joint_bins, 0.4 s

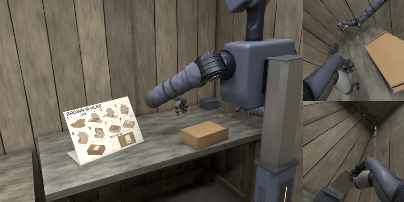R joints 6 16 17 64 -14 43 29, 609 -431 969, 97 -5 -24, 24 -1 97, 0, tips 15 44 123, 20 52 126, 4 53 124, -12 44 119, -28 49 109. L joints 54 26 -66 78 83 -60 -43, 552 32 950, 0 -2 -100, -14 99 -2, 38, tips 15 -21 124, 21 -73 125, 4 -73 125, -13 -73 122, -27 -76 109. Torso joints 829. Base. Camera -743 938 1522, 84 -45 -30, -48 -87 -4

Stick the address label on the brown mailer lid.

130 128 128 126 128 128 128 0 128 128 128 128 128 128 128 128 128 128 128 128 128 128 128 128 127 128 125 129 128 126 100 128 128 128 128 128 128 128 128 128 128 128 128 128 128 128 128 53 127 132
